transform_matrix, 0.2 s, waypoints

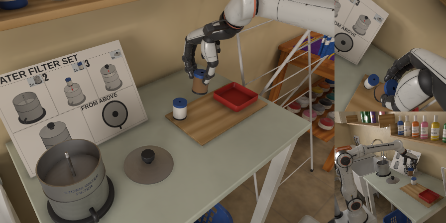R 604 -67 207, 0 0 -100, 99 -11 0, 35, tips 21 38 176, 33 91 177, 8 98 178, -14 61 80, -31 59 72. Camera 119 478 630, 60 -51 -62, -65 -76 -1
matrix: 0.114 0.993 0.001 0.604 0.993 -0.114 0.004 -0.067 0.004 0.001 -1.000 0.207; gripper: 0.035; thumb: 0.021 0.038 0.176; index: 0.033 0.091 0.177; middle: 0.008 0.098 0.178; ring: -0.014 0.061 0.080; little: -0.031 0.059 0.072

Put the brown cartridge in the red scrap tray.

matrix: 0.187 0.982 -0.002 0.604 0.982 -0.187 -0.005 -0.120 -0.005 -0.001 -1.000 0.197; gripper: 0.020; thumb: 0.021 0.062 0.169; index: 0.032 0.085 0.176; middle: 0.008 0.082 0.173; ring: -0.015 0.060 0.079
